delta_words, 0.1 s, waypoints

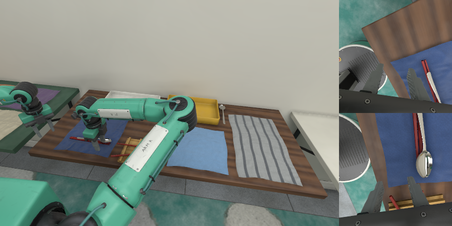R -300 629 552, 0 100 0, 15 0 99, 45. L -553 594 588, 0 100 0, 67 0 74, 45. Base. Camera 698, 2 62 78, 100 -4 0

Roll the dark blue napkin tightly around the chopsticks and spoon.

R right 11 down 14 near 13 tipaway 0 L right 18 down 18 near 11 ccw 12 B500501500
